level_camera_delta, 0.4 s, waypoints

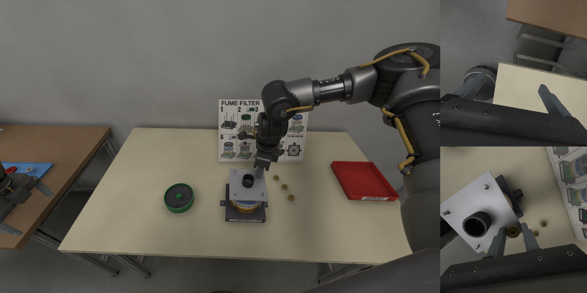R 144 507 397, 0 100 0, 31 0 95, 33. L -563 508 244, 0 100 0, 5 0 100, 110. Base. Camera 1520, 0 69 72, 100 0 0

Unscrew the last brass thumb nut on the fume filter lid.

R500500500500568500480 L500500500 B500500500
